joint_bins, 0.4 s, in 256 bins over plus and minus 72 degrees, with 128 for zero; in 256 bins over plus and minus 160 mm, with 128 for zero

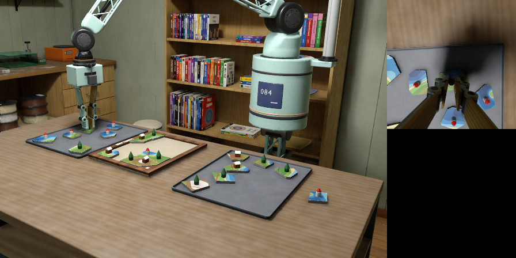R joints 36 63 80 0 37 66, 775 -533 841, 0 0 -100, -98 19 0, 16. Torso joints 239. Camera 1838 663 1298, -81 -51 -29, -54 84 2

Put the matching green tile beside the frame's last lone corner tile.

128 127 129 128 128 126 1 128
